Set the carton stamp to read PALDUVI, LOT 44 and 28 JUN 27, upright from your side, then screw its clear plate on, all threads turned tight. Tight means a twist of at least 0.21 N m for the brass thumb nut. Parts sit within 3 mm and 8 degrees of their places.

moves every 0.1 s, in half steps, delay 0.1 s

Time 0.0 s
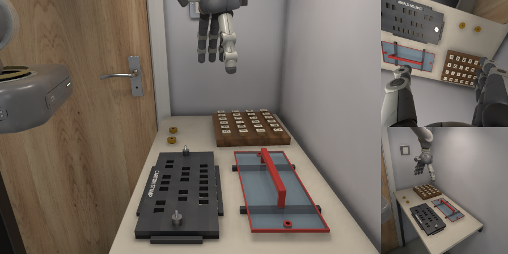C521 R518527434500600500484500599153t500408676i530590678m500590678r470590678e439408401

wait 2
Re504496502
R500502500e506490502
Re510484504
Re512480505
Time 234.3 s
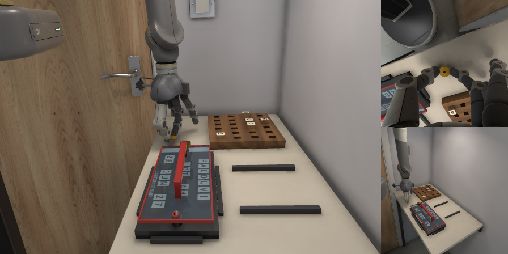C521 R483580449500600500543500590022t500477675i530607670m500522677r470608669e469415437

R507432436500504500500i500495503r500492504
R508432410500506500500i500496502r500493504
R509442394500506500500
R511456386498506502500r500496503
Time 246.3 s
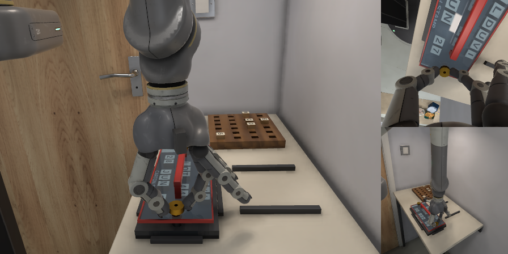C521 R492574354500600500598500519021t500477675i530615665m500521676r470611668e477408359

R500498498500616500500i500492505
R500498498500612500500t500508497i500495503m500487496
R498498498500596500500t500503499i500501499m500496499
R498498498500564500500t500499500i500506496m500501500
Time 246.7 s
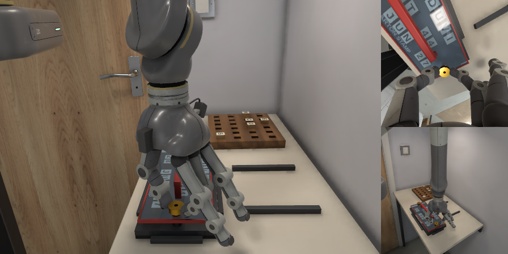C521 R492574354500600500578500437021t500477675i530607670m500521677r470609670e478408361

R498498498500490500500t500498500m500502500
R498500500500418500500
R500500500500388500500
R500500500500382500500
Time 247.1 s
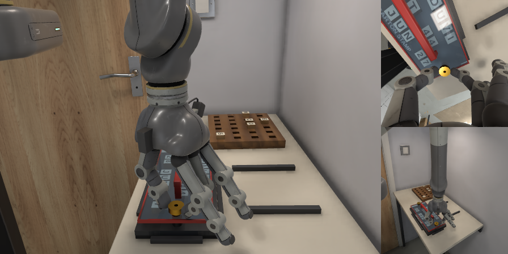C521 R492574353500600500590500456026t500475675i530612667m500524677r470609670e477407361

R500500502500384500500m500499499
R500500500498386500500t500503501i500512490m500498501r500516487
R500500500498386500500m500498501
R500500502500396500500t500501500i500510492m500499500r500513489
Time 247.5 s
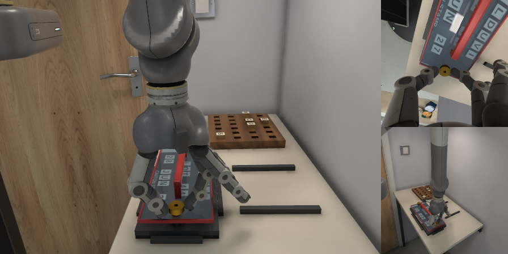C521 R492574353500600500590500544026t500475676i530618663m500524678r470615665e477407359

R500500500500456500500t500505498i500499501m500491497r500503497
R500500498500522500500t500510496i500493506m500485494r500497503
R500500500500574500500t500511495m500483493r500493505
R500498500500604500500t500513496i500492506m500482494r500493505
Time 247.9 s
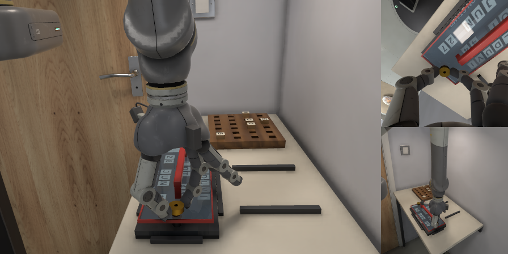C521 R492574354500600500581500558021t500477675i530619662m500521677r470618663e476408358

R500498500500614500500i500492506r500493505
R500498498500616500500t500512496i500492506r500492505
R500498498500616500500i500492505r500492505
R500498498500612500500t500509497i500495503m500486495r500495503
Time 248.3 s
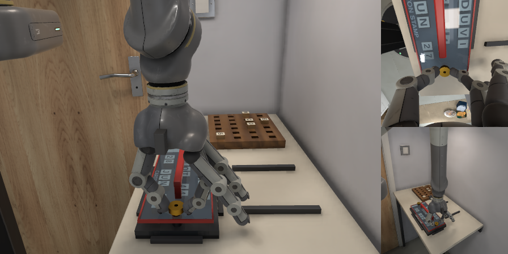C521 R492574354500600500593500463021t500478675i530609669m500521677r470607670e478408361

R498498498500594500500t500503499i500501499m500495499r500502499
R498498498500564500500t500499500i500506496m500501500r500506497
R498498498500490500500t500498500m500502500r500505497
R498500500500418500500t500498500i500503498m500502500
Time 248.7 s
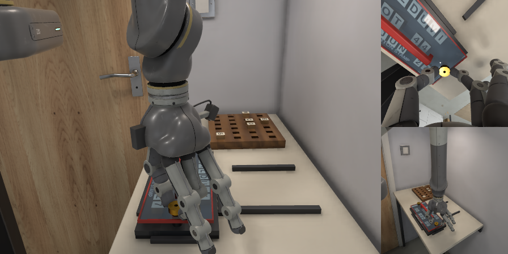C521 R492574354500600500566500425024t500476676i530611668m500522678r470610669e478408363

R500500500500388500500
R500500500500382500500
R500500502500384500500m500500499
R500500502500386500500t500504500i500513490m500497500r500514489
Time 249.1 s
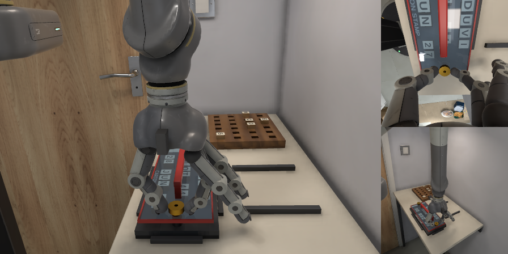C521 R492574354500600500600500500027t500474676i530612667m500524678r470611668e477407360

R500500500500384502500t500505500m500496501
R500500500500396502500t500501500m500501501
R500500500500456500500t500504498i500501499m500494497r500502498
R500500500500524500500t500509496i500496504m500486494r500496503
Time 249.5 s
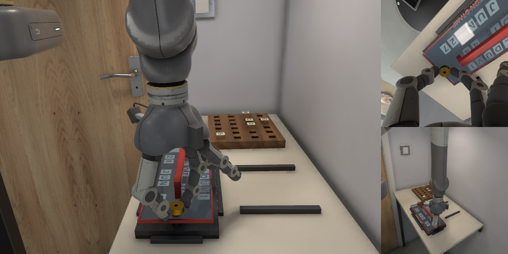C521 R492574354500600500570500572025t500476676i530624658m500524678r470624658e476407358

R502500500500574500500t500512495i500493506m500481493r500493506
R502498500500604500500i500492506m500483494r500492506
R500498498500616500500t500513496i500490508m500482494r500492506
R500498498500616500500i500493505r500492506
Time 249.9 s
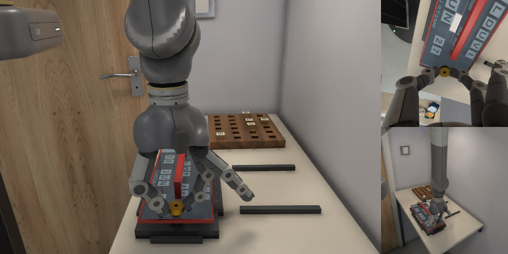C521 R492574354500600500600500507021t500478675i530612667m500521677r470615665e477408360

R500498498500614500500r500492505
R500498498500610500500t500509497m500486495r500495503
R498498498500594500500t500503499i500501499m500495499r500501499
R498498498500564500500t500499500i500502499m500501500r500506496
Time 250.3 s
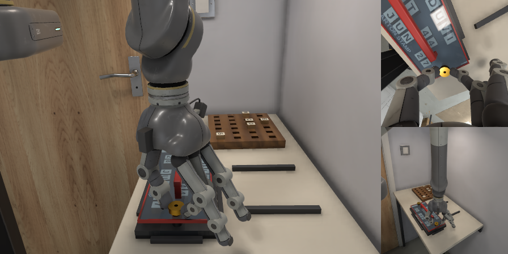C521 R492574354500600500578500437021t500478676i530609669m500521677r470608669e478408361

R498498498500490500500t500498500i500501499m500502500
R498500498500418500500t500498499m500502499
R500500500500388500500
R500500502500384500500i500501500
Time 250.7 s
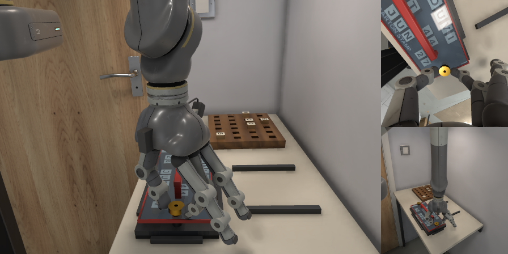C521 R492574353500600500590500456026t500475676i530610669m500524677r470614666e477408361

R500500502500384500500
R500500500500384500500t500502501i500514489m500498501r500511491
R500500500500386500500t500503501
R500500500500398500500t500499501m500501501r500509493
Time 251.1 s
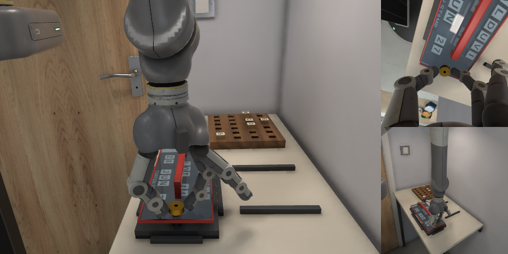C521 R492574354500600500584500554026t500475676i530620661m500524678r470621660e476408358

R500500500500456500500t500503499i500503497m500494498r500501500
R500500500500522500500t500508497i500496503m500487495r500493506
R500500500500574500500t500514495i500493506m500479492
R500500500500604500500i500492506m500481493r500492506
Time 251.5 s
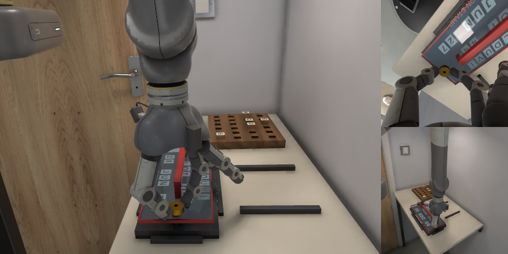C521 R492574354500600500581500558022t500477675i530621660m500521677r470620661e476408358

R500498500500614500500i500492506r500492506
R500498498500616500500i500492506r500492506
R500498498500616500500i500492505r500492505
R498498498500612500500t500509497i500495503m500486496r500495503
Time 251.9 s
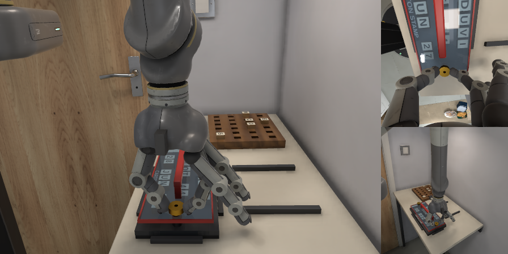C521 R492574354500600500596500474021t500477675i530612667m500521677r470611668e477408360

R498498498500594500500t500503499i500501499m500495499r500501499
R498498498500572500500t500499500i500506496m500501500r500506496
R498498498500540500500t500498500m500502500
R498500500
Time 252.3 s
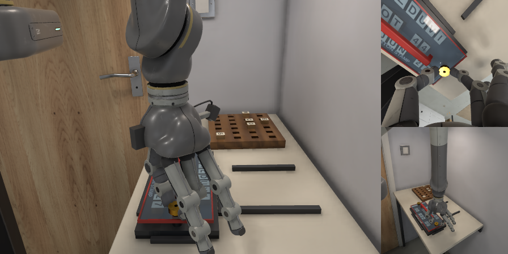C521 R492574353500600500560500420024t500476676i530612667m500522678r470611667e478408362

hold
hold
R500500500500448500500
R500500500500400500500
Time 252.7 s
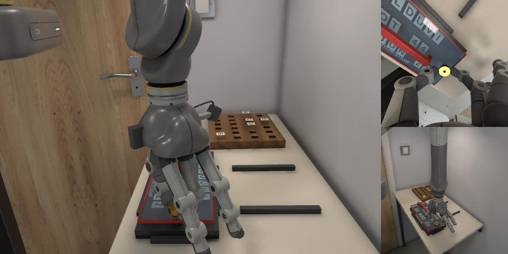C521 R492574354500600500563500423026t500475675i530613666m500523678r470613666e478408362

R500500500500386500500
R502498502500384500500
R500498502500384500500m500499499
R500500500500386500500t500503500i500511491m500497500r500511491
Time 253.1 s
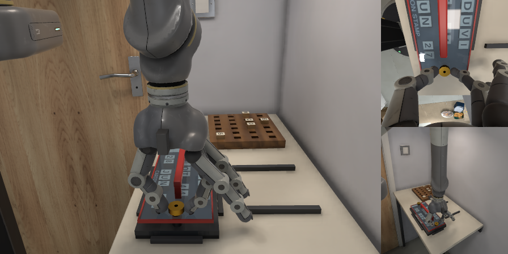C521 R492574354500600500600500501026t500475675i530613666m500524678r470613666e477407360

R500500500500386500500t500504501m500500501
R500500500500398500500t500501500m500498500
R500500500500456500500t500506498i500499501m500491497r500499501
R500500500500522500500t500510495i500492506m500483493r500493506
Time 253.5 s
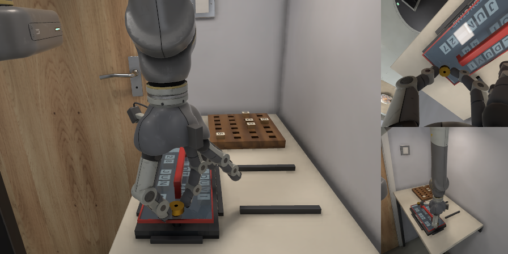C521 R492574354500600500570500571024t500476676i530623658m500523678r470623658e476407357

R502500500500574500500t500512495m500482493
R500500500500604500500t500513495i500492506m500481493r500492506
R500498500500614500500i500492505m500482494r500492506
R500498498500616500500i500492505r500492505
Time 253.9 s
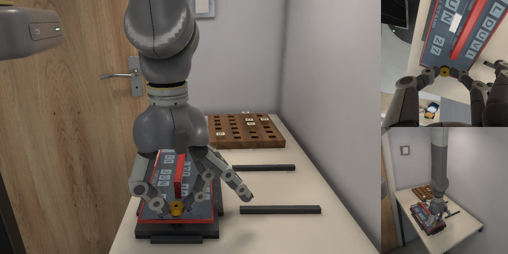C521 R492574354500600500598500519021t500477675i530614665m500521677r470615665e477408358

R500498498500616500500i500492505r500492505
R500498498500612500500t500509497m500486495r500495503
R498498498500594500500t500503499i500501499m500495499r500502499e505500518
R498498498500564500500t500499500i500505497m500501500r500505497
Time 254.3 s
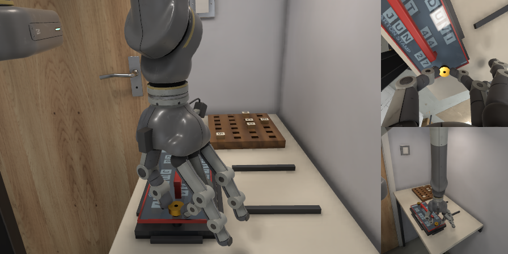C521 R492574354500600500574500433021t500477675i530606670m500521677r470607670e478408362

R498498500500494500500t500498500m500502500
R498500500500418500500
R500500500500388500500
R500500500500384500500
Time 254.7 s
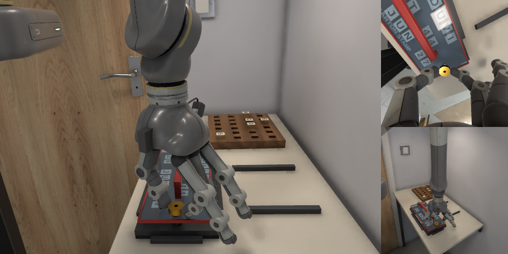C521 R492574354500600500590500456026t500475676i530611667m500524678r470612667e478407362

R500500502500384500500
R500500502500384500500t500503500i500514490m500497500r500513490
R500500500500384500500t500504501
R500500500500396500500t500502500i500510492r500510492
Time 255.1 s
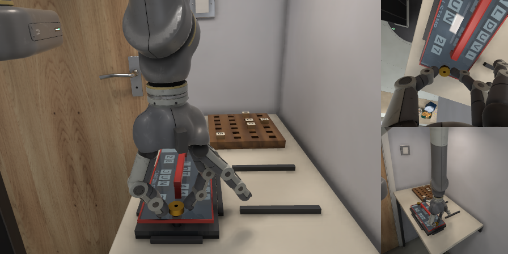C521 R492574354500600500590500544026t500475676i530619662m500523678r470618663e477407359

R500500500498456500500t500506498i500499500m500490497r500500499
R500500500498522500500t500511495i500494505m500484493r500494505
R500500500500574500500t500512495i500492506m500482493r500493506
R500498498500604500500t500514495i500493505m500481493r500492506
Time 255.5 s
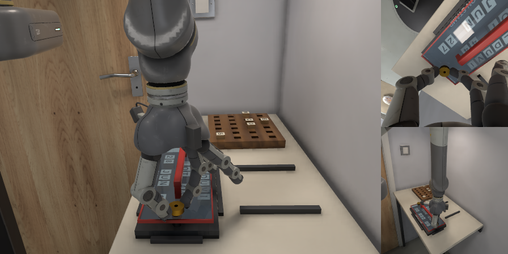C521 R492574354500600500581500558021t500477675i530616664m500521677r470620661e477408359

R500498498500616500500i500495503r500492506
R500498498500618500500i500499501r500492506
R500498498500616500500r500492505
R500498498500610500500t500509497i500502499m500485495r500495503
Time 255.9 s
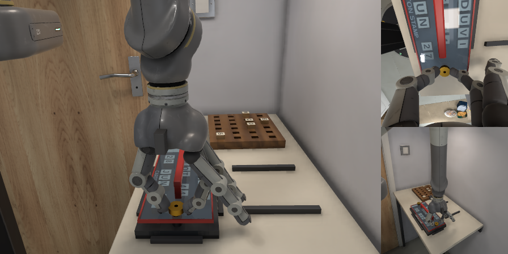C521 R492574354500600500596500474021t500478675i530606672m500521677r470611668e477408361

R498498498500594500500t500503499m500495499r500501499
R498498498500564500500t500499500i500498501m500501500r500506496
R498498498500490500500t500498500m500502500
R498500500500418500500t500498500m500502500
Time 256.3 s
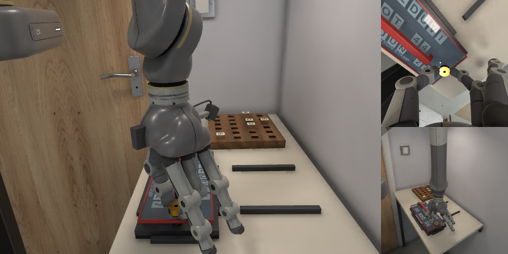C521 R492574354500600500567500425024t500476676i530606671m500522678r470611668e478408363

R500500500500388500500
R500500500500382500500i500502499r500501499
R500500502500382500500t500499499
R500500502500384500500t500504500i500517487m500497500r500512490
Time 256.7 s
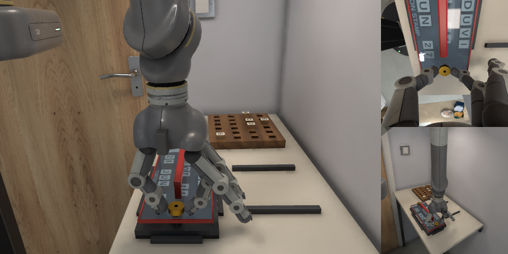C521 R492574354500600500600500501027t500474676i530607671m500524678r470613666e477407360

R500500500500386500500i500517486m500496500
R500500500500398502500t500499500m500500501
R500500500500456502500t500503499i500506494m500493498r500502499
R500500500500522500500t500508497i500500499m500486495r500495505
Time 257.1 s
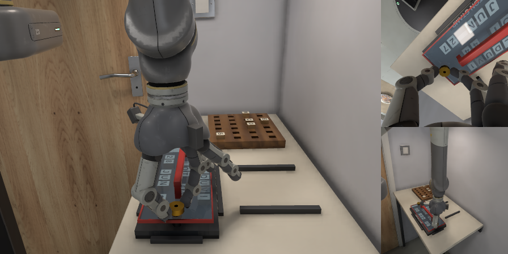C521 R492574354500600500570500571025t500475676i530619662m500523678r470624657e476408358

R500500500500574500500t500512495i500496503m500481492r500493506
R500498498500604500500i500494504r500492506
R500498498500614500500t500513496i500496503m500481493r500492506
R500498500500616500500i500498502r500492506
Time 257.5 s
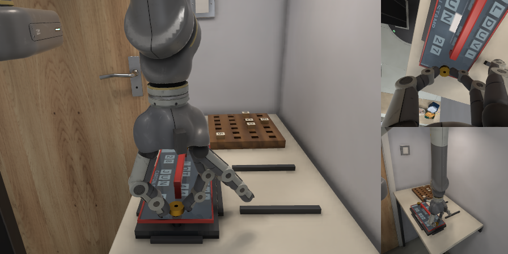C521 R492574354500600500598500519021t500477675i530610669m500521677r470616664e477408359

R500498498500616500500r500492505
R498498498500610500500t500509497i500501500m500485495r500495503
R498498498500594500500t500503499m500495499r500502499
R498498498500564500500t500499500i500499501m500501500r500506496
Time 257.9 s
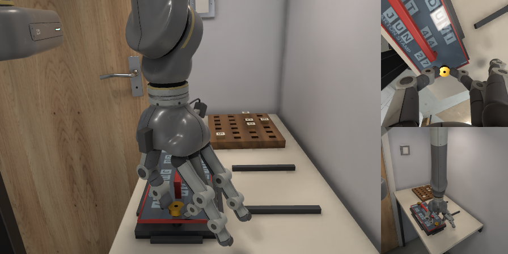C521 R492574354500600500572500431021t500477675i530609669m500521678r470609669e478408362

R498498500500490500500t500498500m500502500
R498500500500418500500t500498499
R500500500500388500500
R500500500500382500500m500500499
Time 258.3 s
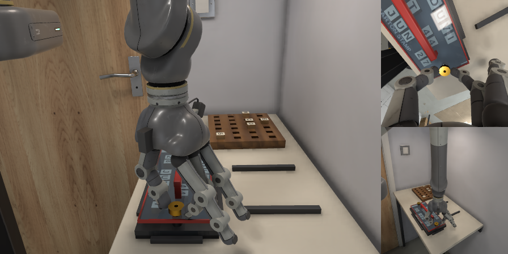C521 R492574353500600500590500456026t500475675i530608670m500524678r470614666e477408361

R500500502500384500500
R500500502500386500500t500502501i500516488m500496500r500511491
R500500500500384500500i500517487
R500500500500396500500t500498501m500501500
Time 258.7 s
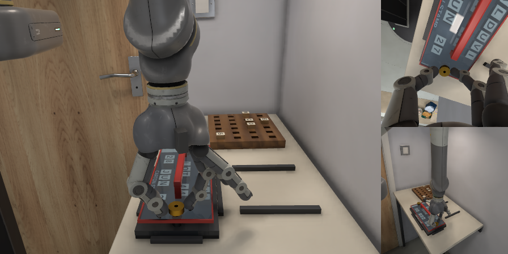C521 R492574354500600500590500544026t500474675i530615665m500523678r470619662e477408359

R500500500500456500500t500503499i500505496m500495498r500501499
R500500500500522500500t500508497i500496503m500487495r500493506
R500500500500574500500t500514495i500493506m500479492
R500498500500604500500i500489509r500492506
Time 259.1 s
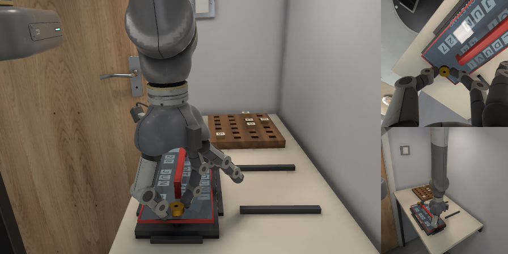C521 R492574354500600500581500558022t500476675i530620661m500521677r470621660e476408358

R500498498500616500500t500512496i500493505r500492506
R498498498500616500500i500495504r500492506
R498498498500614500500i500496502r500492505
R498498498500612500500t500508497i500498501m500486495r500495503
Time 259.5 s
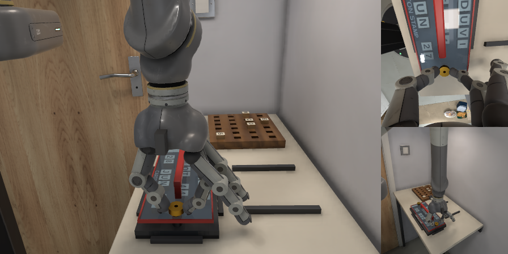C521 R492574354500600500597500474021t500477675i530610669m500520677r470611668e477408360

R498498500500596500500t500503499i500501500m500495499r500501499
R498498500500572500500t500499500i500503499m500501500r500506496
R498498498500538500500t500498500m500502500
R498500500500510500500t500498500
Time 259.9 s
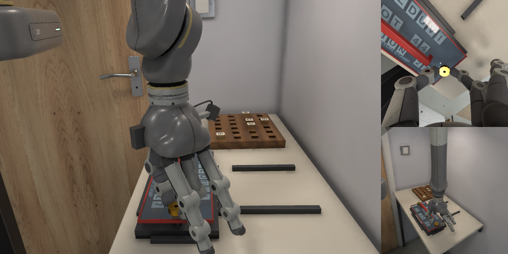C521 R492574354500600500559500419024t500475675i530612668m500523678r470612667e478408362

hold
R500500500
R500500500500492500500
R500500500500450500500
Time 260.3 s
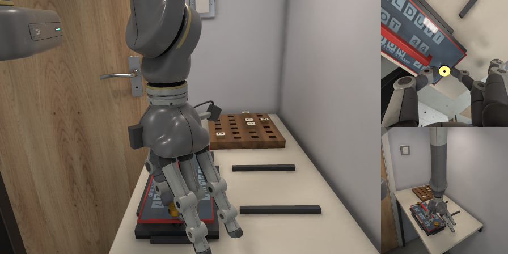C521 R492574353500600500560500420026t500474675i530610669m500523677r470613666e478408362

R500500500500406500500
R500498500500388500500
R500498502500384500500
R500500502500384500500
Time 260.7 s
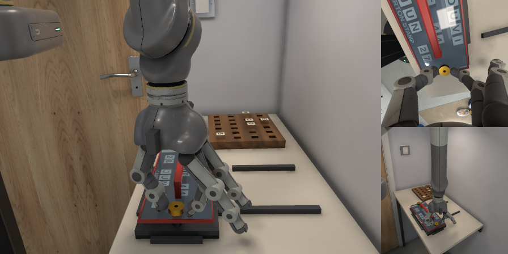C521 R492574354500600500598500478027t500474675i530610669m500524678r470613666e477407360

R500500500500386500500t500503501i500515488m500497501r500512491
R500500500500386500500m500501501
R500500500500398500500t500499500m500499500
R500500500498456500500t500504498i500503497m500493497r500501499
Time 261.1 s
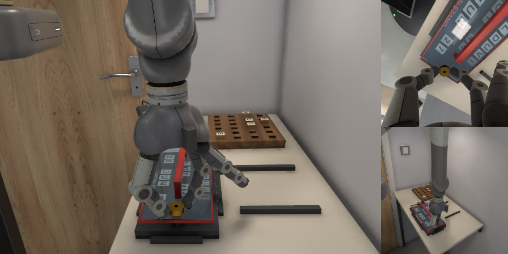C521 R492574354500600500578500562025t500475676i530622660m500523678r470623658e476407358

R502500500498522500500t500508496i500496503m500485494r500496503
R500500500500574500500t500514495i500492507m500478492r500492507
R500500500500604500500i500492506m500481493r500491507
R500498500500614500500i500492506r500493505
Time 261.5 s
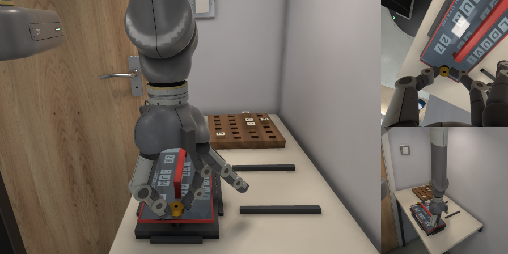C521 R492574354500600500592500540021t500477675i530619662m500520677r470616664e477408359

R500498500500616500500t500512496i500492506r500494504
R498498498500616500500i500492505r500494504
R498498498500612500500t500509497i500495503m500486495
R498500500500594500500t500503499i500501499m500495498r500501500
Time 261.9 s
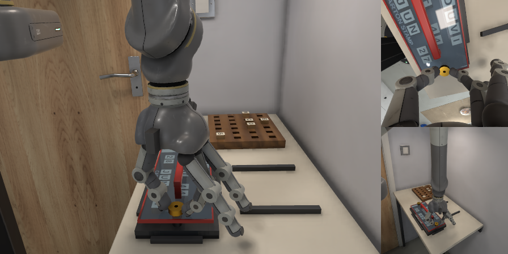C521 R492574354500600500588500453021t500477675i530608669m500521677r470609670e478408361

R498498500500564500500t500499500i500506496m500501500r500504498
R498498500500490500500t500497500m500502500
R500500500500416500500t500498500
R500500500500386500500r500502499
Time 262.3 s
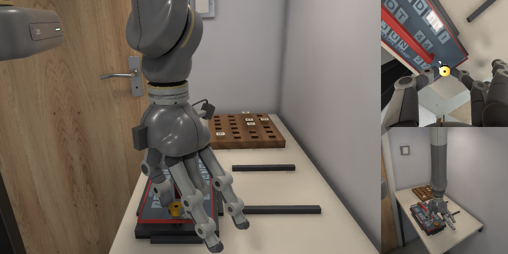C521 R492574354500600500578500438025t500475675i530613667m500523678r470610669e478408362

R500500500500384500500
R500500502500384500500r500502498
R500500500500386500500t500502501i500512491m500497501r500513489
R500500500500386500500t500503501m500496501
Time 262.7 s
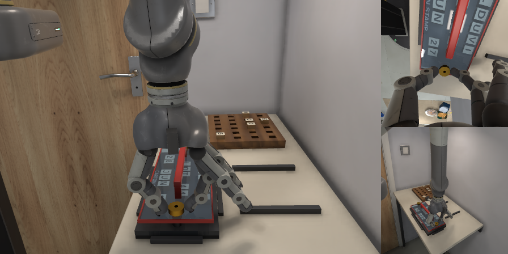C521 R492574354500600500597500523026t500474675i530613666m500524677r470612667e477407360

R500500502500396500500t500501500m500498499
R500500500500456500500t500506498i500500499m500491496r500499500
R500500498500524500500t500510496i500495504m500484493r500492506
R500500500500574500500t500512495i500492506m500482493
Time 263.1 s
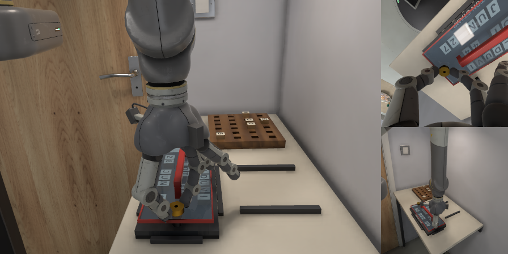C521 R492574354500600500573500568023t500476676i530620661m500521677r470621659e476408358

R500498500500604500500t500513495i500493505m500481493r500492506
R500498498500614500500i500495503r500492505
R500498498500616500500t500512496i500499501r500492505
R500498498500616500500i500501499r500492505
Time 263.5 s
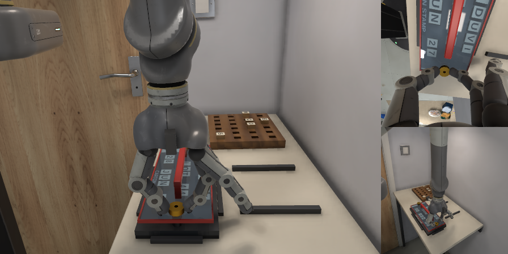C521 R492574354500600500600500496021t500477675i530606671m500521677r470611667e477408360

R498498498500612500500t500509497i500502499m500486495r500495503
R498498498500594500500t500503499m500495499r500501499
R498498498500562500500t500499500i500501499m500501500r500505497
R498498500500490500500t500498500m500502500r500505497
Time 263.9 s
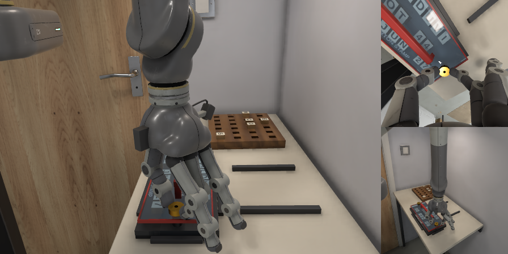C521 R492574354500600500568500427022t500476675i530606672m500521677r470607669e478408362

R498498500500418500500
R500500500500388500500i500503498
R500500500500384500500t500499500i500506496r500501499
R500500502500382500500i500506496
